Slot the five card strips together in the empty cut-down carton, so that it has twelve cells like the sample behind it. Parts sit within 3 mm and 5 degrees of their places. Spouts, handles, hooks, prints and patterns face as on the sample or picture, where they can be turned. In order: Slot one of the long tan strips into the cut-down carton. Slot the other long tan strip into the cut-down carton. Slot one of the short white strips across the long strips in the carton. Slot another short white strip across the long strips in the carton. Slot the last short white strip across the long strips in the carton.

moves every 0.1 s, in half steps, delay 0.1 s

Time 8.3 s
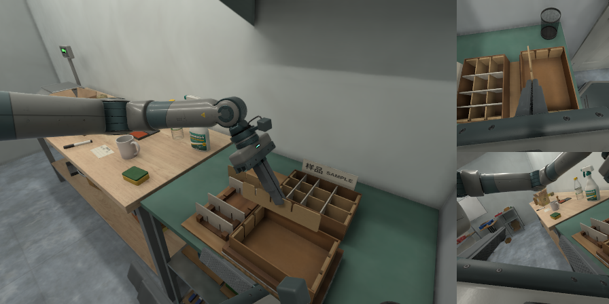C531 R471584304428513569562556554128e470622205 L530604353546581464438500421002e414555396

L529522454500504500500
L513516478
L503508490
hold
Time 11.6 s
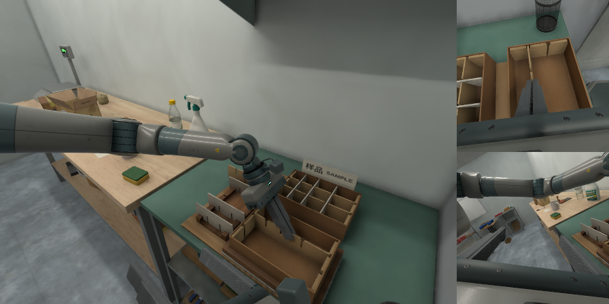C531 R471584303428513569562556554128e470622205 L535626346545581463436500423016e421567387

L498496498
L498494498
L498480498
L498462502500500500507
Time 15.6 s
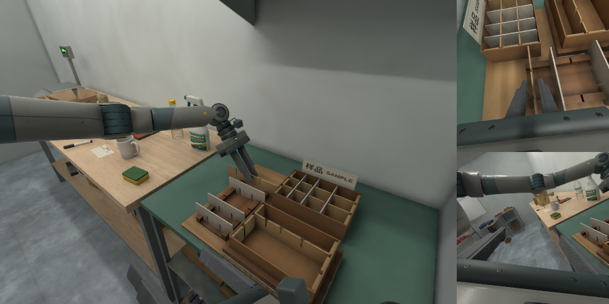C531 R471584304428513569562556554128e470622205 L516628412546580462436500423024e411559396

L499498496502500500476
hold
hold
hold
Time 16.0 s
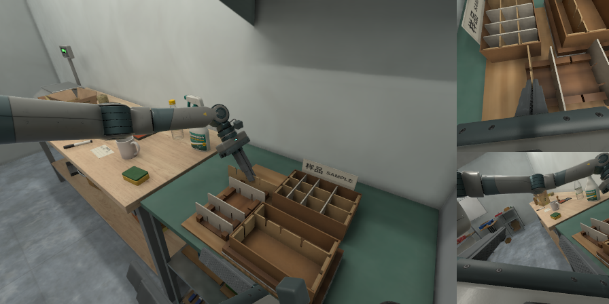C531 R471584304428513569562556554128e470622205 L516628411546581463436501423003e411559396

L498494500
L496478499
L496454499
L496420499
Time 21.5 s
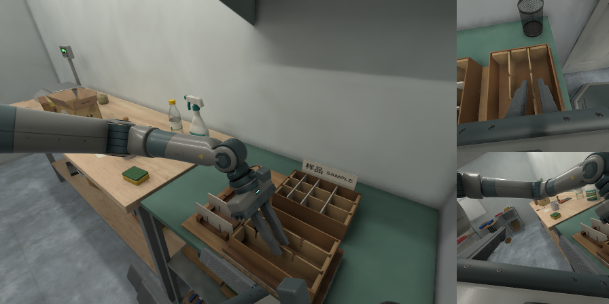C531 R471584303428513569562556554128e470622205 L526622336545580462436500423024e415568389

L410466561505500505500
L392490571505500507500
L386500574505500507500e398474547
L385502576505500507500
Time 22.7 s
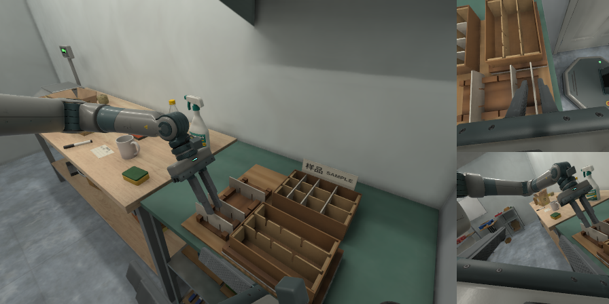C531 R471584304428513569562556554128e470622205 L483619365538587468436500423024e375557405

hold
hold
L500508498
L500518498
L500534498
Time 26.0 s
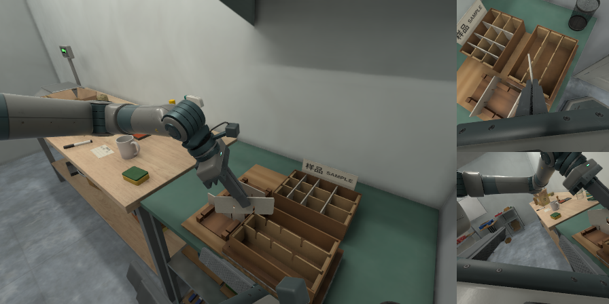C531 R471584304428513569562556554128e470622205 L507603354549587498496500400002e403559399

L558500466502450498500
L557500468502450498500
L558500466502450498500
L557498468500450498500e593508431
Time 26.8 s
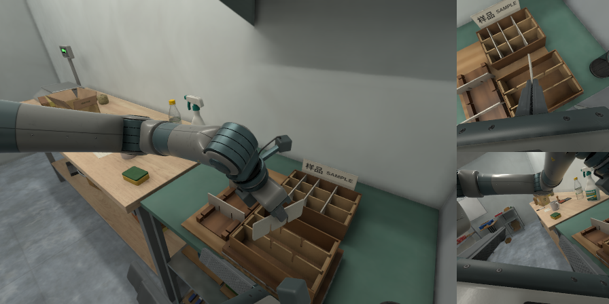C531 R471584303428513569562556554128e470622205 L528604343542587526552500415002e435562379

L549506469500454500500e585450436
L538514475500464498500e565460447
L525520484502476498500e544468462
L511518492500488498500e523480481
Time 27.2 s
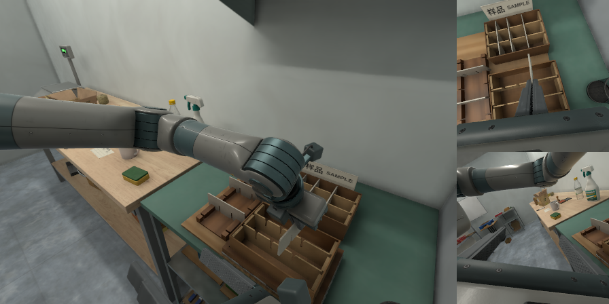C531 R471584303428513569562556554128e470622205 L537605338533587536573501432002e450553369

hold
hold
L496498499500500500500
hold
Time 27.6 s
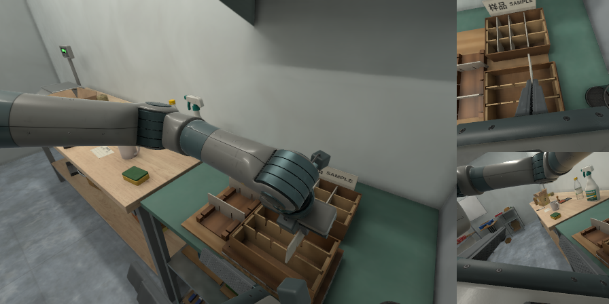C531 R471584303428513569562556554128e470622205 L539608337532587538577500436002e453550367

hold
L496502499
L494506499498500500500
L492512499
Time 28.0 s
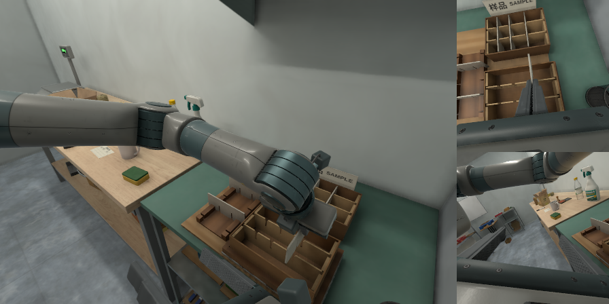C531 R471584303428513569562556554128e470622205 L539608337532587539577501436002e453550366

L494518499
L496526501
L496534501
L496538499
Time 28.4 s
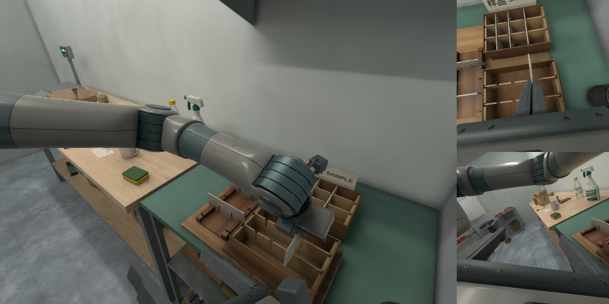C531 R471584303428513569562556554128e470622205 L538611337532587538577500436002e452552366

L496540499
L498542500
L498542502
L498544500
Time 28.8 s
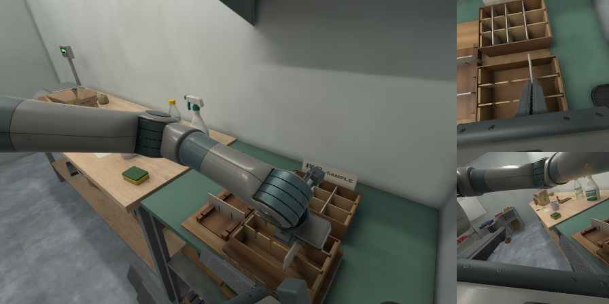C531 R471584303428513569562556554128e470622205 L538618337532587538577500436002e451556365

L498542500
L496540499
L498536500
L498528502
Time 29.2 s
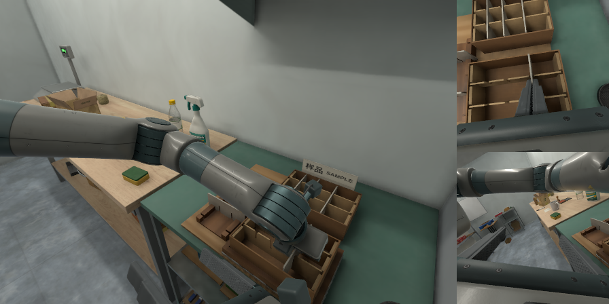C531 R471584303428513569562556554128e470622205 L538626337532587538577500436002e450560364

L498522502
hold
hold
hold
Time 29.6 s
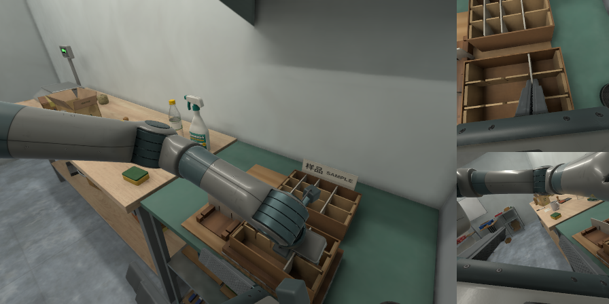C531 R471584303428513569562556554128e470622205 L538628337532587538577500436002e450561363

hold
hold
L496508499
L496500499500500500515
L496498499
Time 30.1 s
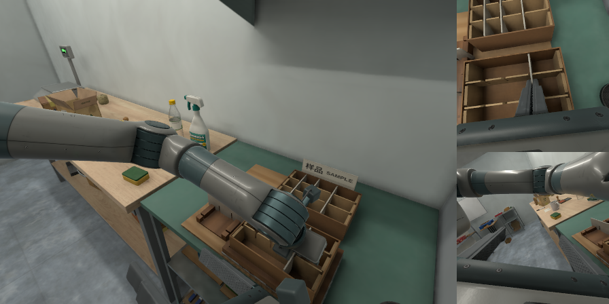C531 R471584303428513569562556554128e470622205 L538628337532587538577500436002e450561363

hold
hold
L496490499
L496476499
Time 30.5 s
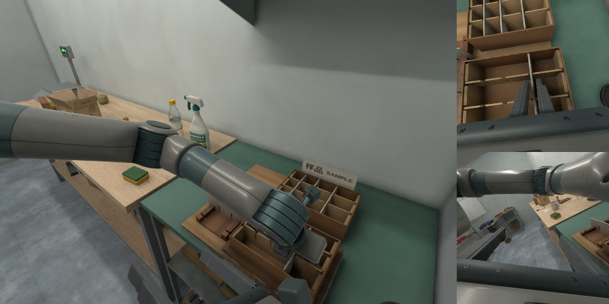C531 R471584303428513569562556554128e470622205 L538628337532587538577500436017e450561363

L496456501500502500507
L491434509502508500500
L481424519502518498500
L469440530502530498500
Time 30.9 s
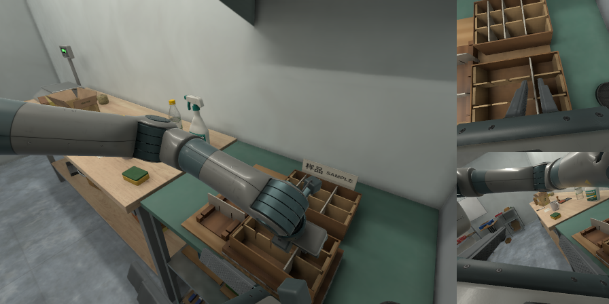C531 R471584303428513569562556554128e470622205 L538620337533587538575500434024e450558365

L458466538500540498500
L453488543500546498500
L453496545500550498500
L453498543502550498500
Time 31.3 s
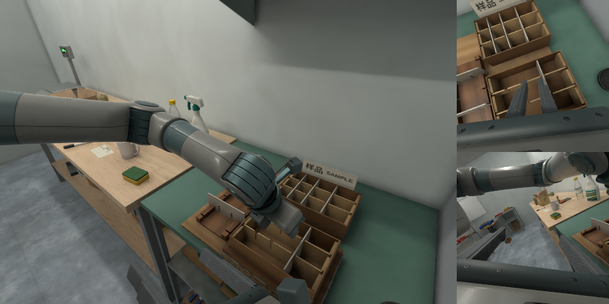C531 R471584303428513569562556554128e470622205 L531615344542586530558500418024e441553378

L451498541500550498500
L449500541500548498500e410474573
L449500543500548498500
L451498543500548498500
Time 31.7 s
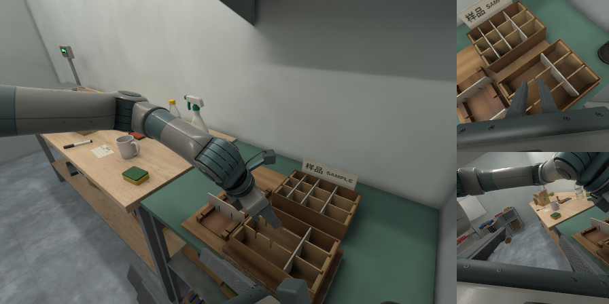C531 R471584303428513569562556554128e470622205 L522615352550585515528501404024e422549395

L449498541500550498500
L449498541498550498500
L449498541498550498500
L449498541498548498500e419456540
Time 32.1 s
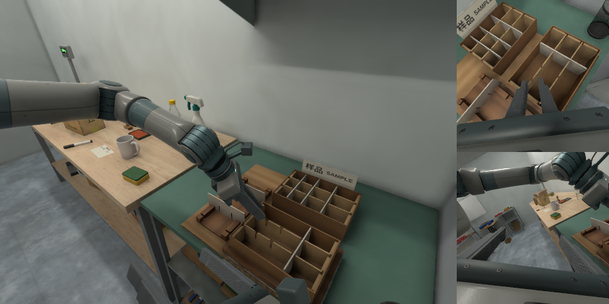C531 R471584304428513569562556554128e470622205 L515615358554584502503500400024e410545402

L447500541498548498500
L447498541498550498500
L445500540498550498500
L448498539499550496500
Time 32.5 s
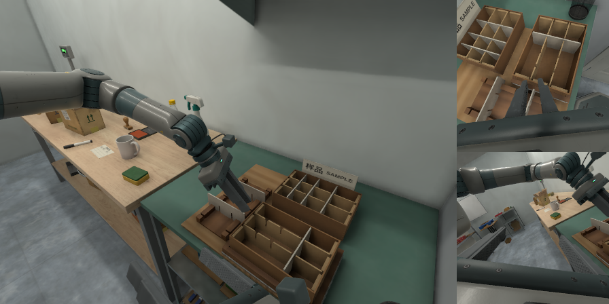C531 R471584304428513569562556554128e470622205 L506615365553584486474500403024e397538408

L448498539499550496500
L448500539498548498500
L450504537498546498500
L459516528498536498500
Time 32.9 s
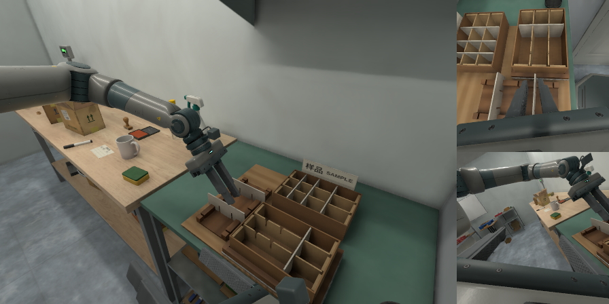C531 R471584304428513569562556554128e470622205 L496615374547583469446500416024e385534411

L471524516500526498500
L485520508
L494510501500506500500
L498502500500502500500
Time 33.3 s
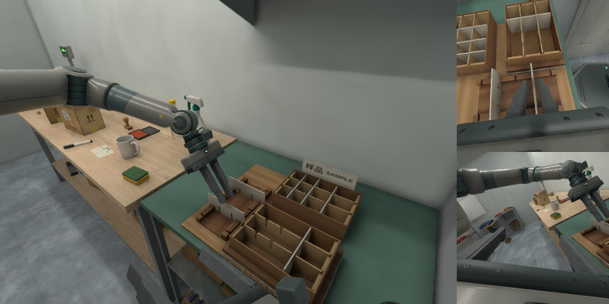C531 R471584304428513569562556554128e470622205 L493619376544582464437500423024e382536411

hold
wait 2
L498506498
L498518498e510506498
L498532498
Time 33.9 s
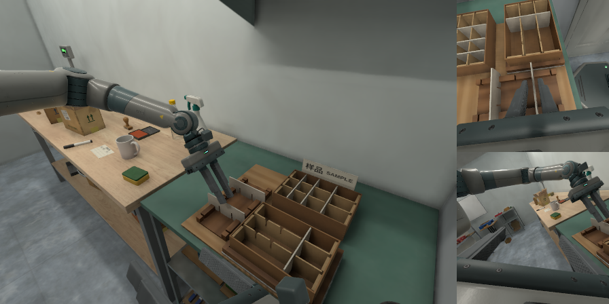C531 R471584304428513569562556554128e470622205 L492620376544582464436500423024e382537411

L498542498
L498542498
L498534498
L498518498
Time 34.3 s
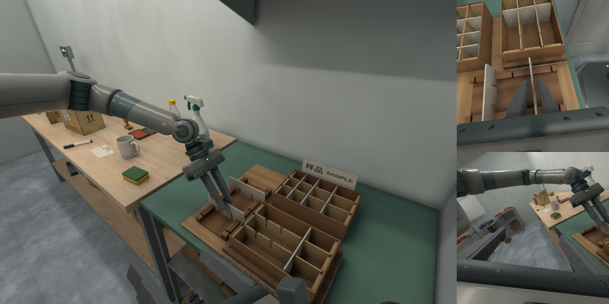C531 R471584304428513569562556554128e470622205 L492627376544582463436500423024e384540410

hold
hold
L500500498500500500476
hold
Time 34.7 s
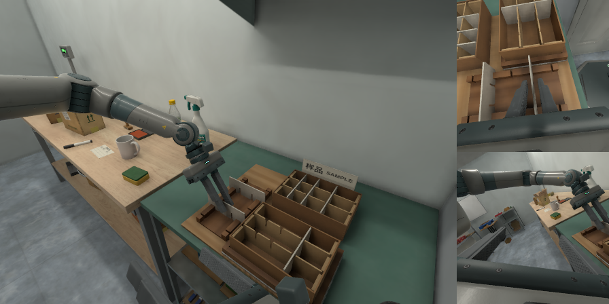C531 R471584304428513569562556554128e470622205 L492628376544582464436500423024e384541410

L500498498
hold
L498494498
L498478498
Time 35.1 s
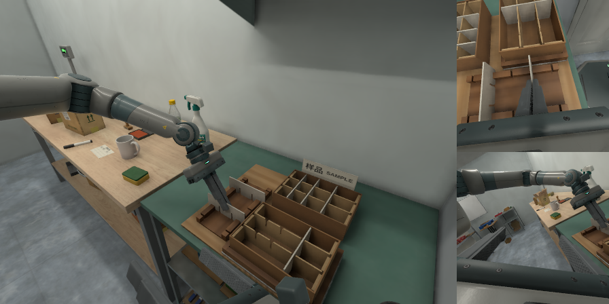C531 R471584304428513569562556554128e470622205 L492628376544582463436500423002e384541410

L498454498
L500420498
L501392496
L505378493500494500500e492428513
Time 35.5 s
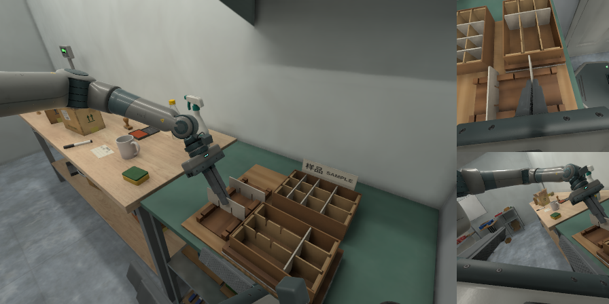C531 R471584304428513569562556554128e470622205 L492620376544582464436500423002e383538410

L512384488500484500500e499430510
L524418477500472500500
L533458471500460500500
L539488468500454500500
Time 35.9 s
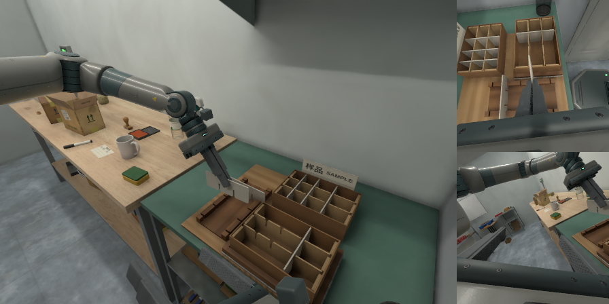C531 R471584304428513569562556554128e470621205 L496602374549582470448500415002e383525412

L542496466500452500500
L542500466500450500500
L542498466500450498500
L542500466500450498500
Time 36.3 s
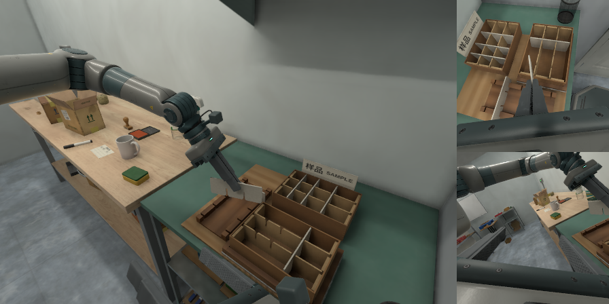C531 R471584304428513569562556554128e470621205 L502602369554582483470500405002e388525412

L539500468500450498500
L539498468500448498500
L537500467500448498500e577538471
L537498467500448498500e584534466
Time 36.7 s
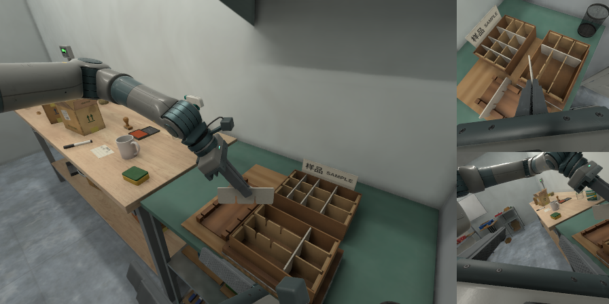C531 R471584304428513569562556554128e470621205 L509603363557582500499500400002e398531409

L537498467500450498500e589530461
L535498467500450500500
L533502467500450500500
L533500467502450500500
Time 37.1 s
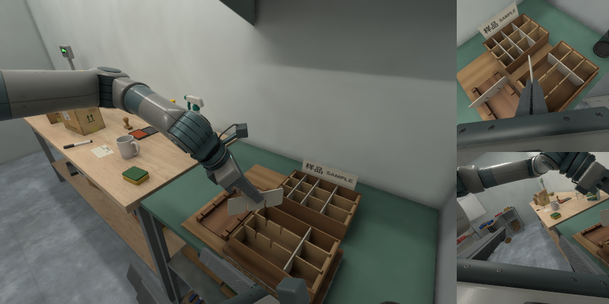C531 R471584304428513569562556554128e470621205 L515603358555582516528500404002e412537403

L533500467502450500500
L533500467502450500500
L533500467500450498500e589520433
L531502468500452498500
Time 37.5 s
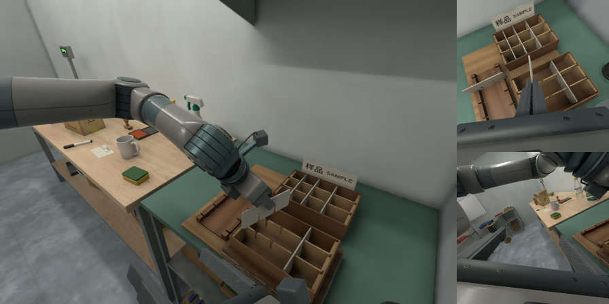C531 R471584304428513569562556554128e470622205 L522603353548582532555500416002e428542393

L527506468500454498500
L520514475502464500500
L513522482502474500500
L505518491
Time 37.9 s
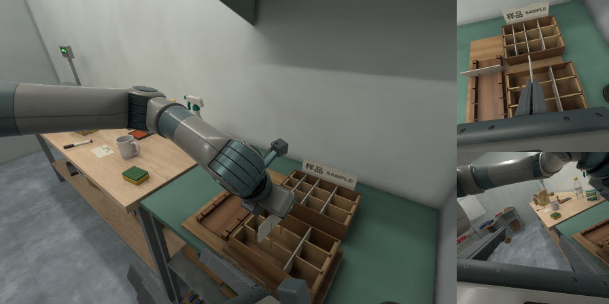C531 R471584303428513569562556554128e470622205 L527605348538582543574500433002e442545382

hold
hold
hold
hold
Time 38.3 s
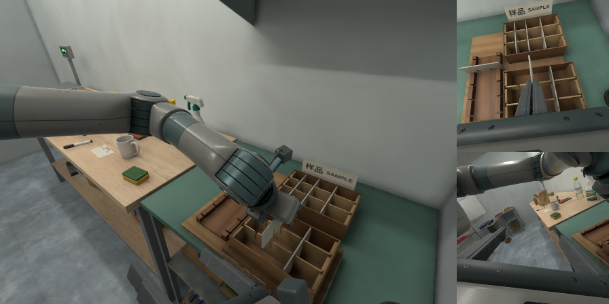C531 R471584303428513569562556554128e470622205 L527607347537582545577501436002e444547378

hold
hold
hold
L496498501
L495498503
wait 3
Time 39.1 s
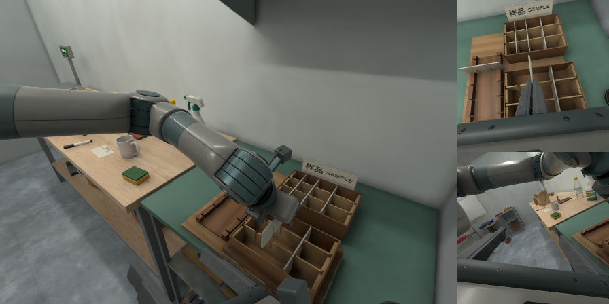C531 R471584303428513569562556554128e470622205 L527607347537582544577501436002e444547379

L496502497498500500500
L496508497
L496514497
L496520499
L496526499
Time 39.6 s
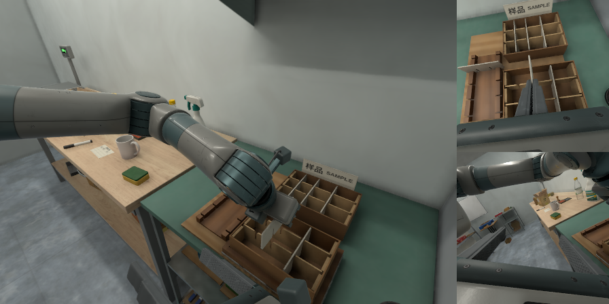C531 R471584303428513569562556554128e470622205 L527609347537582544577500436002e443548379

L496532499
L496538499
L498540500
L498542500
